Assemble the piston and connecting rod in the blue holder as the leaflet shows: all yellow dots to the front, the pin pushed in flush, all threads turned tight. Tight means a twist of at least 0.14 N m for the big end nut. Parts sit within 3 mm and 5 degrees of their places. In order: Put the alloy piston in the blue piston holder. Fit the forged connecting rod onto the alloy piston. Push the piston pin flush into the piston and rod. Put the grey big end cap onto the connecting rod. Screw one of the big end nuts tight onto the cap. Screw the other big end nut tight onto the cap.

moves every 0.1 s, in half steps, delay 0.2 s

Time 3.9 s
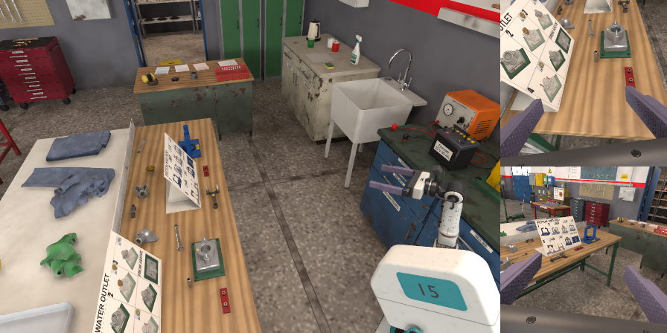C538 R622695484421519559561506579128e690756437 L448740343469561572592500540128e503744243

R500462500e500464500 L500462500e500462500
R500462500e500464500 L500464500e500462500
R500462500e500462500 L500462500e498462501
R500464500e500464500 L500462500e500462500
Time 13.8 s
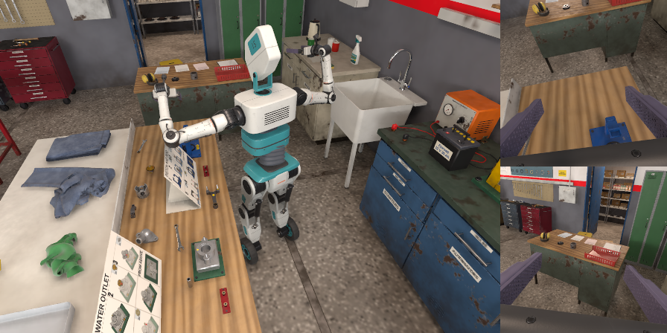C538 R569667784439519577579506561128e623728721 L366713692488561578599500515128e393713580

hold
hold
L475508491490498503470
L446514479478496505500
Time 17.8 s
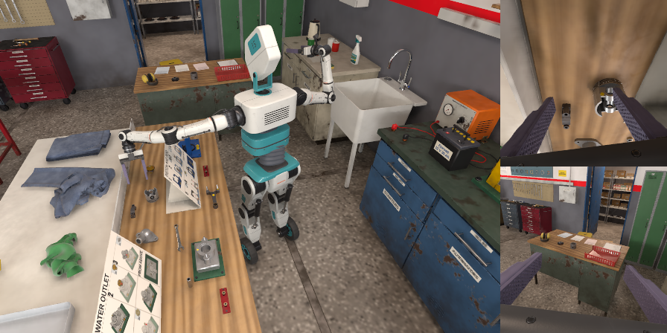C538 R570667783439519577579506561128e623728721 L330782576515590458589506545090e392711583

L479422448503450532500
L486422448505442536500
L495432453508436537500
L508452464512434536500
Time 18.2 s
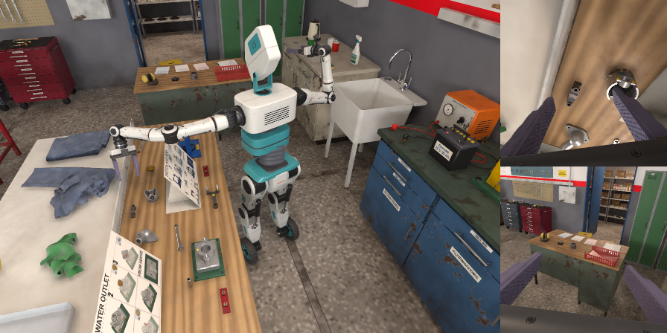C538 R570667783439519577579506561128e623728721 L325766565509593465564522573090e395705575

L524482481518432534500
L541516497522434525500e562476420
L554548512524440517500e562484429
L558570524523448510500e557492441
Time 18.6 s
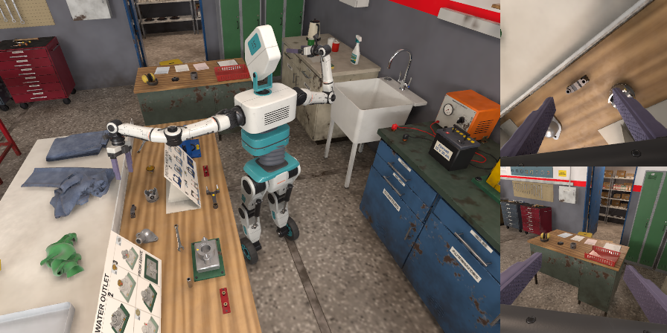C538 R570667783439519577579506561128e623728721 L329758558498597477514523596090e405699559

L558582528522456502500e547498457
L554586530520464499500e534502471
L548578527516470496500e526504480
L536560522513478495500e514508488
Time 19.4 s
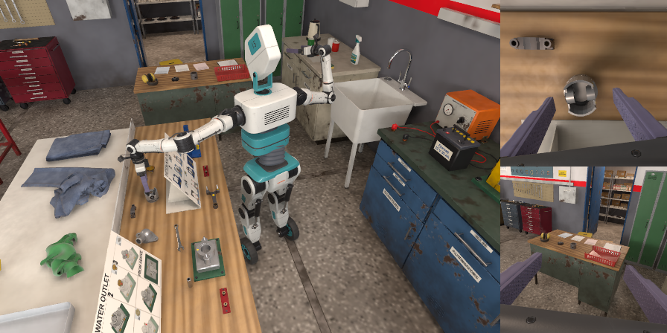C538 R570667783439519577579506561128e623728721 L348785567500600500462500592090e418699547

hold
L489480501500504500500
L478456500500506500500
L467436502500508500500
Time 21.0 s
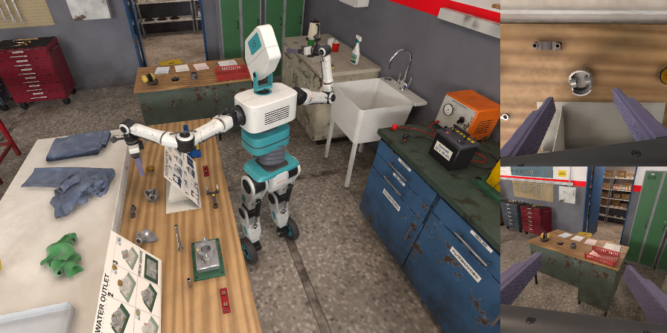C538 R570667783439519577579506561128e623728721 L348755567500600500462500593090e419697546

hold
B499500499
B491500490
B477501474
R506498495 L502498499 B462501458
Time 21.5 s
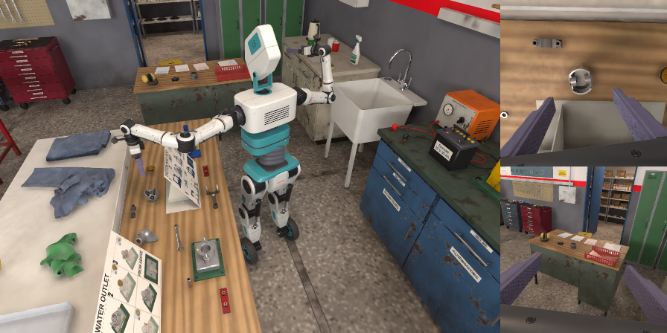C538 R570667783439519577579506561128e625728719 L348755568500600500463500593090e419697546

R509496491 B451502446
L502498499 B446503440
B447503440
L498502501 B454502448
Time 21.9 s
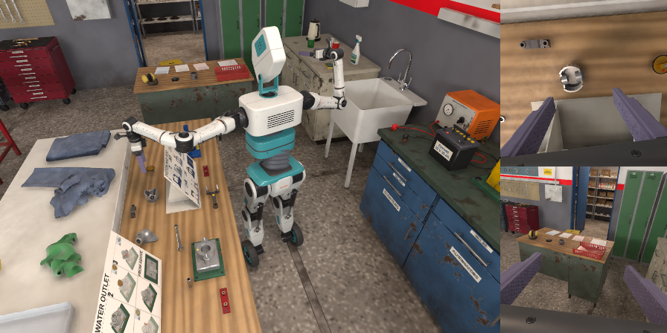C538 R600667760450519585587506549128e646728685 L349755577500600500476500597090e416697546

B465502461
B480501477
R495502507 L498502501 B494500496
L497502499 B502500515
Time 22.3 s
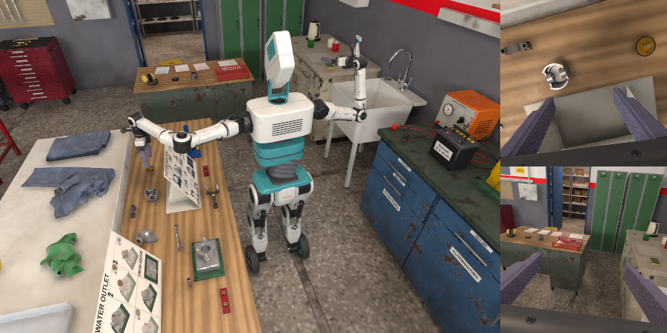C538 R627667730463519591593506536128e660728655 L352755586500600500490500599090e414697546

R497502506 B502500532
R496498500 L500500496 B501500546
R496498497 B500500558
L501500497 B499500564
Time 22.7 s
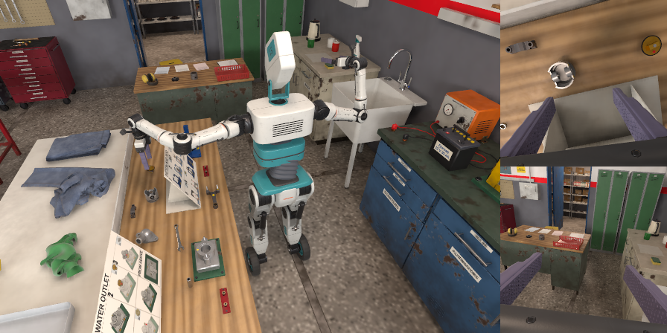C538 R618667736458519589591506542128e655728666 L353755575500600500484500599090e419697536

B499500566
B499500563
B500500555
B500500542
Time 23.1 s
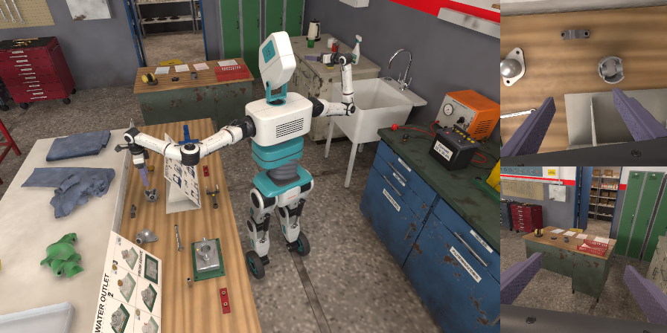C538 R589667749441519579581506559128e639728687 L362755539500600500465500594090e435697513

L499500503 B500500526
R503500501 L499500503
R504500500 L499500503
hold
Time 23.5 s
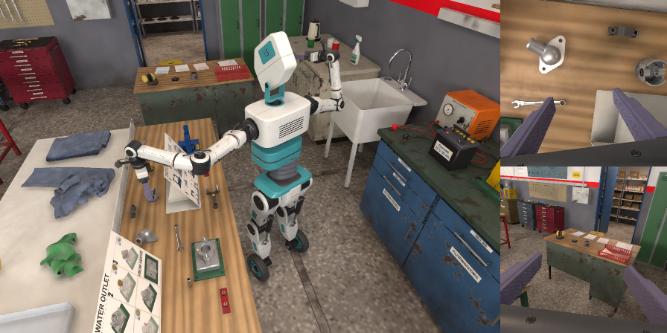C538 R572667754433519572574506567128e631728696 L369755519500600501455500589090e442697505

hold
hold
L492504502505504502508
L484508504514510504500
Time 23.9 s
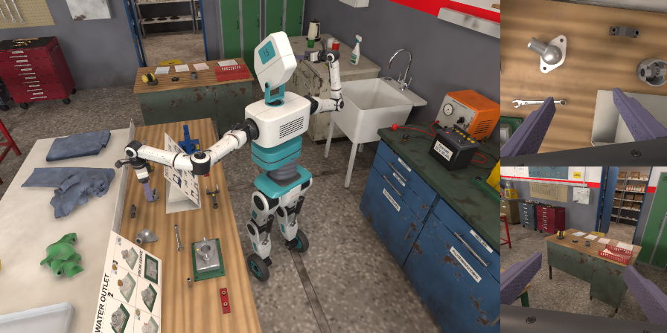C538 R573667754433519572574506567128e631728695 L369755520500600500455500589090e442697505

L474516507523518508500
L464520512531526511500
L457522518534534518500
L453522522535540527500
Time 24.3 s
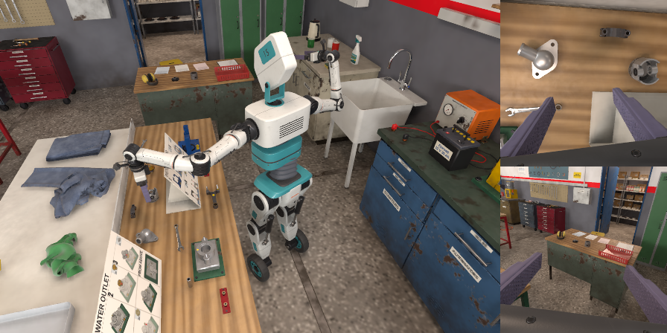C538 R573667754433519572574506567128e631728695 L364758522496599517468483593098e441700506

L458522527531544533500
L462520531528548540500
L467522536523550544500e508540498
L473524539518552547500e504544500
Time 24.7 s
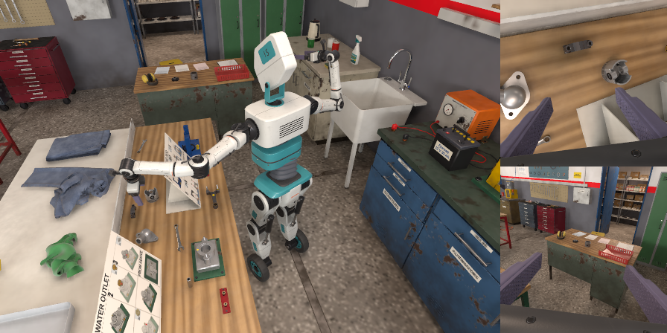C538 R573667754433519572574506567128e631728695 L355762527486591540500460591098e440705506

L481528546515554551500
L486534550514554552500
L492542554509556552500
L498550557507558553500
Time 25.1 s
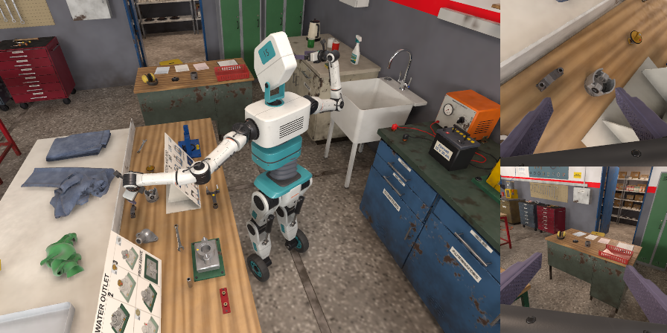C538 R573667754433519572574506567128e631728696 L350768536476576560550457575098e441715507

L506558558505556549500e479550525
L507560557504554546500e475548534
L510554549504546538500
L509544538504536529500
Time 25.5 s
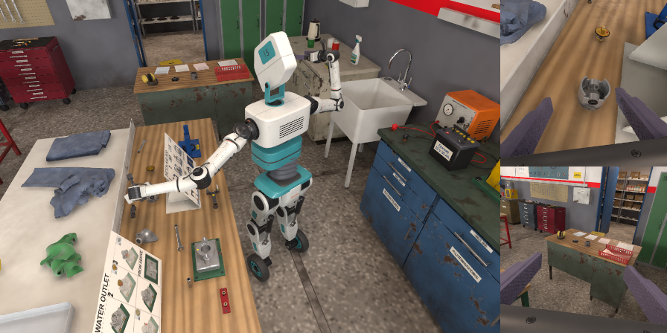C538 R573667754433519572574506567128e631728696 L350782551480562576591483538098e437725512

L508532528502526521500
L505520518500516513500
L504512507498508505500
hold
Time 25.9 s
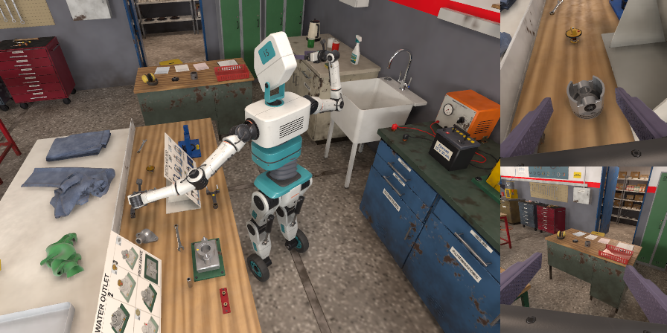C538 R573667754433519572574506567128e631728696 L352789557486557581598499518098e432730518

hold
L497484499499500503500
L495464498497500504500
L492448497496500505500
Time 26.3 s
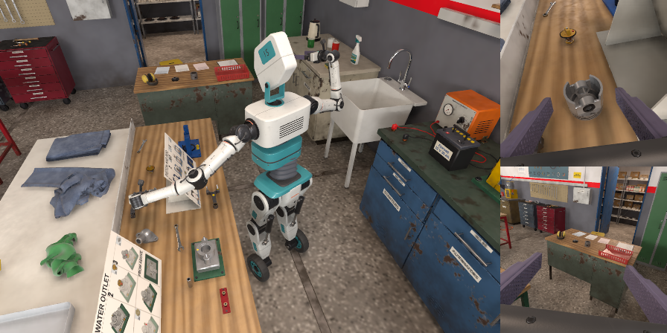C538 R573667754433519572574506567128e631728696 L352789557486558581599500517098e432730518

L493442499
L503468501502500499500
L511498503506500495500
L508508503
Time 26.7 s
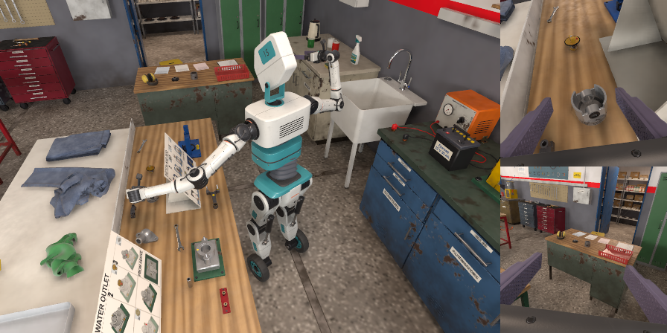C538 R573667754433519572574506567128e631728695 L351778557485559579599503517098e434725514

hold
hold
hold
B501500500
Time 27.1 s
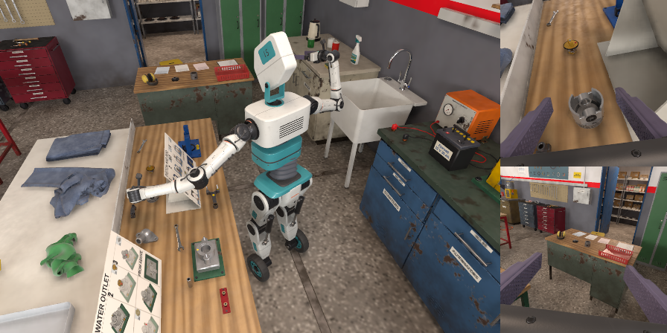C538 R573667754433519572574506567128e631728696 L352779558486557581599500517098e434726515

B510500500
B523500500
B532500500
B530500500
B517500500
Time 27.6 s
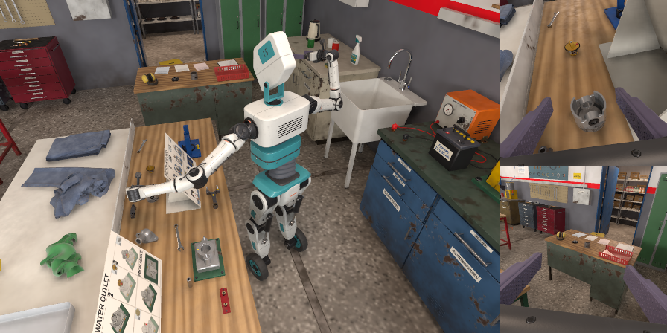C538 R569667758433519572574506567128e626728702 L348779562486557581599501517098e429726521

hold
hold
hold
hold
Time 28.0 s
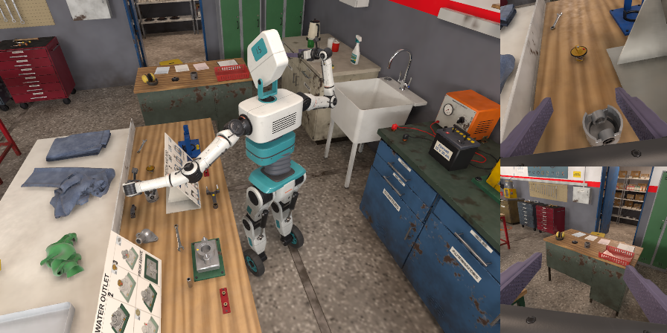C538 R565667764433519572574506567128e623728706 L344779568486557581599500517098e426726525

hold
hold
hold
hold
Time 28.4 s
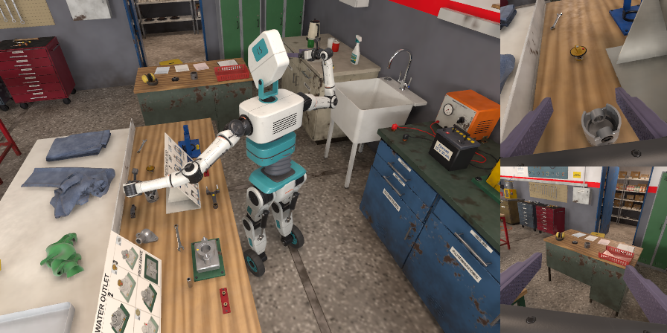C538 R565667764433519572574506567128e623728705 L345779567486557581599500517098e427726524

L500494500499496494500
L500484500494490485500
L499472503491484475500
L500462504490476464500
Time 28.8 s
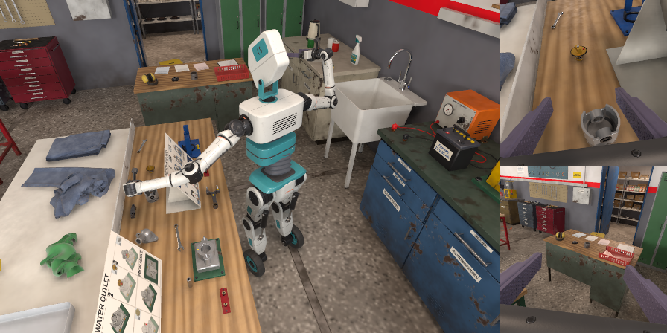C538 R565667764433519572574506567128e623728705 L344778567486559579598496520098e427724523

L501454502487468453500
L501452502481460447500
L502458504477454444500e482462505
L502464504476450442500e476466515
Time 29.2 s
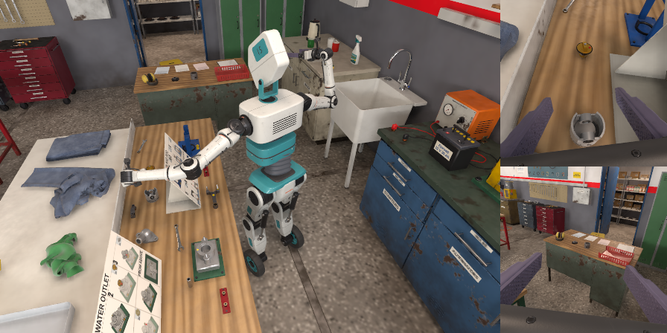C538 R565667764433519572574506567128e623728705 L344768568490571569584469544098e426715522

L502470504476446445500e472470519
L504478503473444449500e475476522
L504486503470442452500
L503490501469440458500
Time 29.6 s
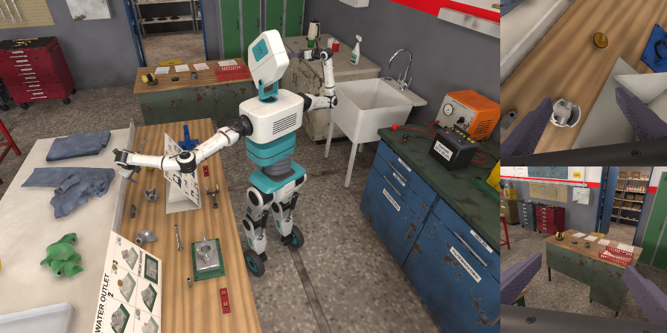C538 R565667764433519572574506567128e623728705 L345762568499586552542454578098e421709525

L503498501468438460500
L504504503468436465500
L503510501466434470500
L503514501464434474500
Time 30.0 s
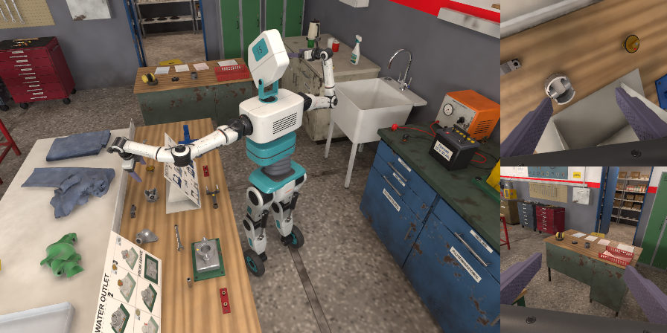C538 R565667764433519572574506567128e623728705 L346761569507596528482474595098e414704532

L504518500462432479500
L503524501462430484500
L504528503462430488500
L504532503460430492500
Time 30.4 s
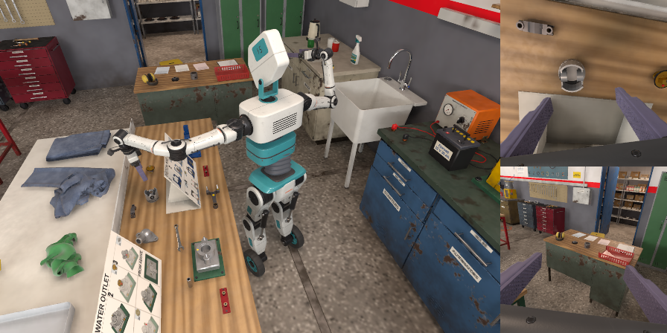C538 R565667764433519572574506567128e623728705 L347765569513599508439501579098e409702539

L503536501460428496500
L503538501460428501500
L504542503460428505500
L505544504460430510500
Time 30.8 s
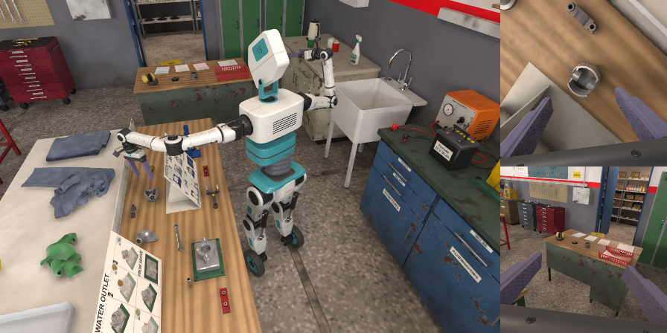C538 R565667764433519572574506567128e623728705 L347774569518597483406522526098e404702549

Re502500499 L504546503460432514500e482504548
L502546504462438518500
L501538502468448517500
L501532502476458515500
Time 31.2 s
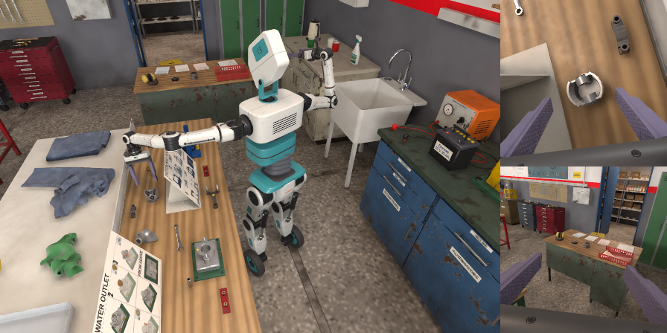C538 R565667764433519572574506567128e624728705 L348783570520592467403513478098e400703560

L501522502483470511500
L501514502489482506500
L503506501495492503500
L500502500
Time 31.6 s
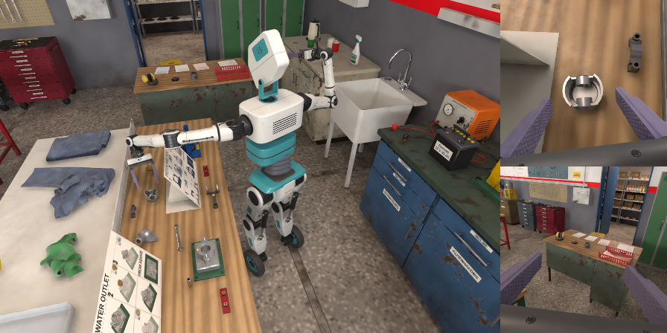C538 R565667764433519572574506567128e624728705 L348788570522588459411500454098e398706567

hold
L500500500
L502502499
L505516493
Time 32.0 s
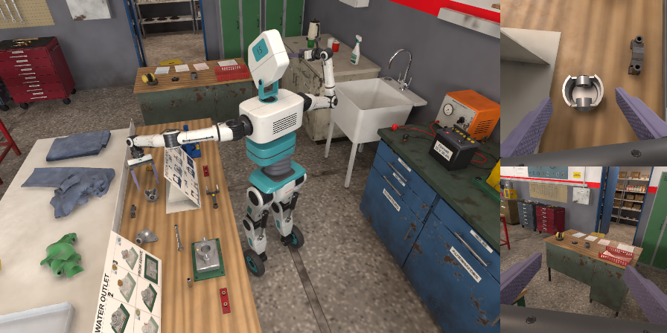C538 R565667764433519572574506567128e624728705 L348788570522588458411500454098e398706567

L508532485
L510540481
L510542481
L508538485
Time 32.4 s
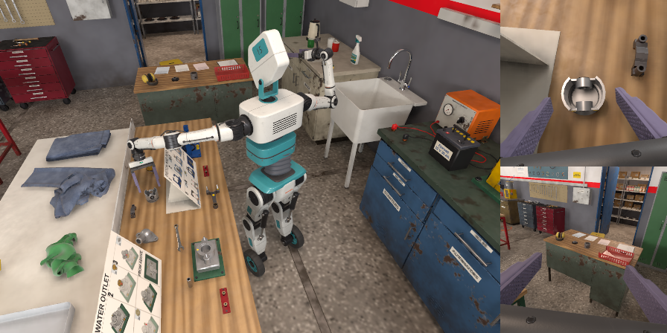C538 R565667764433519572574506567128e624728705 L350794567522588458411500453098e399708565

L507528487
L505516493
hold
hold
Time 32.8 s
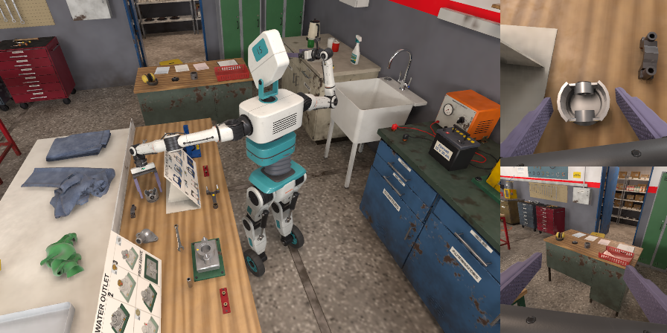C538 R565667764433519572574506567128e624728705 L352800565522588458411500454098e399710564

hold
L497500499500498500460
L499500498500498500460
L500500500500500500460
L500498500500502500460
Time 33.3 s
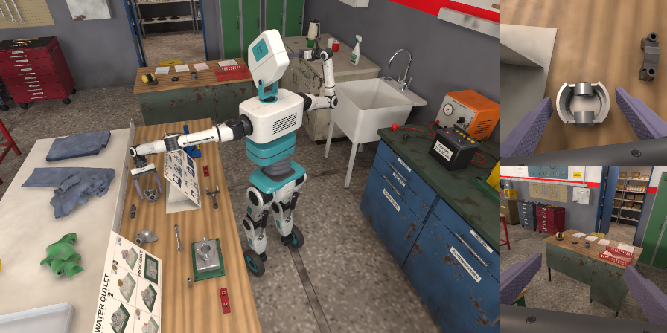C538 R565667764433519572574506567128e624728705 L351801565522588459412500453087e399711564

L500500500500500500460
L500500500500500500490
L501488502500500500490
L499466503500500500490
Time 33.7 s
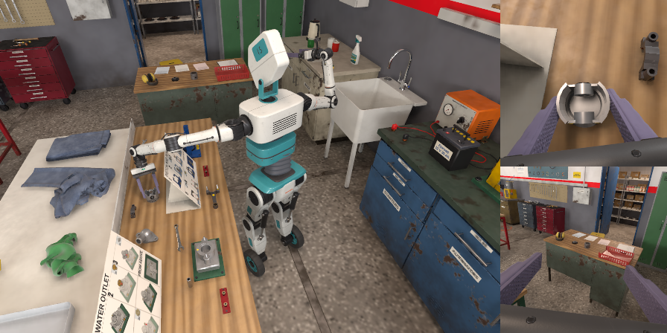C538 R565667764433519572574506567128e624728705 L351801565522588459412500453071e399710564

L497442511505502502500
L497426524514504502500
L494416537522506502500
L488410547525510505500
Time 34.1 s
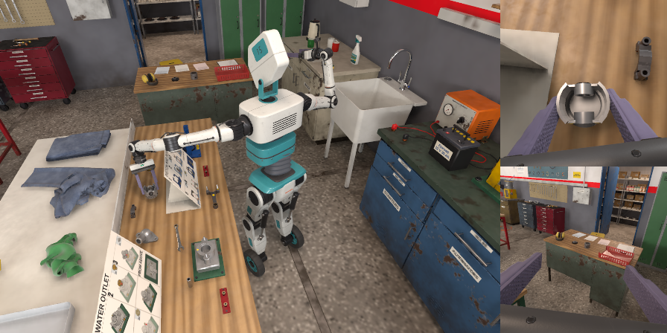C538 R565667764433519572574506567128e624728705 L351790567520591463411501455071e400706558

L489406556528512506500
L490404557531510507500
L490406557531510507500
L491408561529512507500
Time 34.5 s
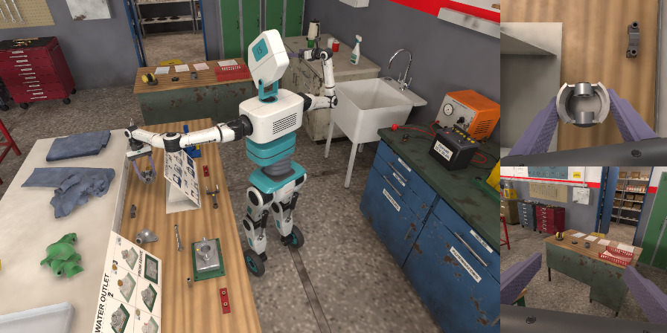C538 R565667764433519572574506567128e624728705 L348769579514597482407506463071e403701551

L492408563526514511500
L494408566524514512500
L495410568524514512500e502480504
L497412572525514514500e500476504
